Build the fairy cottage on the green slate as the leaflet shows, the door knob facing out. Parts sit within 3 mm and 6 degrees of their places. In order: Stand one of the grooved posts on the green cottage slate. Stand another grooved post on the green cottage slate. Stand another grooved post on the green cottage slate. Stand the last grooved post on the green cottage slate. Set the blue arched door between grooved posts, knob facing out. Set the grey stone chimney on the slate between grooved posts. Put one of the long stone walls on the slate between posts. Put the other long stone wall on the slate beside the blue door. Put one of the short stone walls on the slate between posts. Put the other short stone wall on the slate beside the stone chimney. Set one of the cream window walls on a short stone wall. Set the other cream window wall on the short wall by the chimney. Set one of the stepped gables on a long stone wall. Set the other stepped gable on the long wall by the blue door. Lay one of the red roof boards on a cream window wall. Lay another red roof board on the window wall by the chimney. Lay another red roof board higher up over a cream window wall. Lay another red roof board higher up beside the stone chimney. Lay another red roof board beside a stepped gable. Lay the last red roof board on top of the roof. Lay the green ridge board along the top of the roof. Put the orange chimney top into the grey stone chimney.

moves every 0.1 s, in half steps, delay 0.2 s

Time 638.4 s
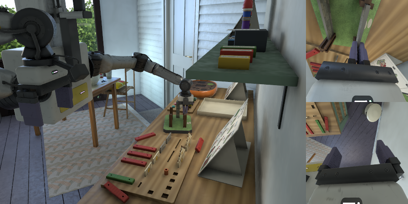C520 R442548372500600500473500404094e362505357 L548644603499600500599501489005e476565621

L500510500
L500512500
L502512499
L502510499
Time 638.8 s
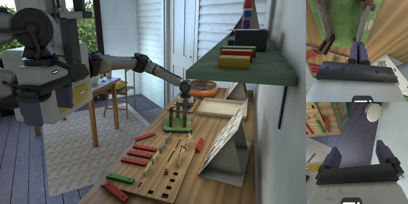C520 R442548372500600500473500404094e362505357 L548647603499600500599501489005e476566621

L500510500
L498510501
L500512500
L500512500
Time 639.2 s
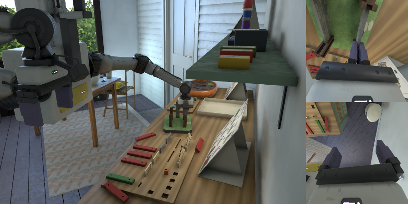C520 R442548372500600500473500404094e362505357 L548649603499600500599501489005e477567620

L500510500
L500510500
L500510500
L500510500
